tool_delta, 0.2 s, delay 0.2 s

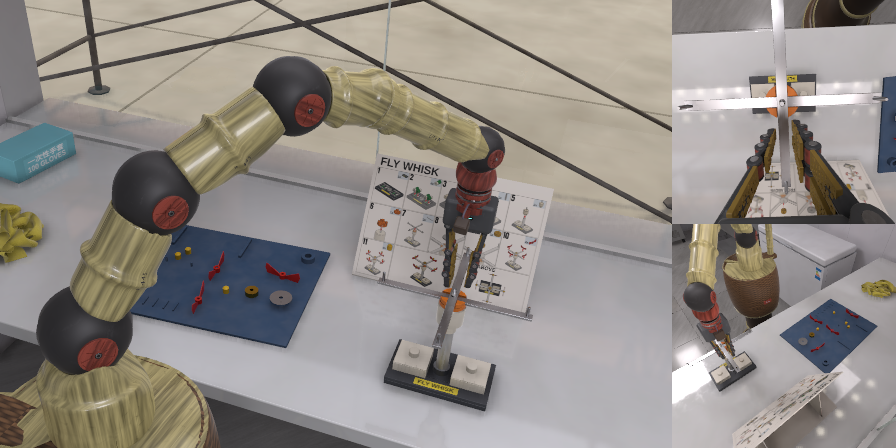R 280 864 1134, 0 100 0, -94 0 33, 25. Base. Camera 1094, 2 55 83, 100 -4 0

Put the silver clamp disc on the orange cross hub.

R500504480500500500539 B500500500
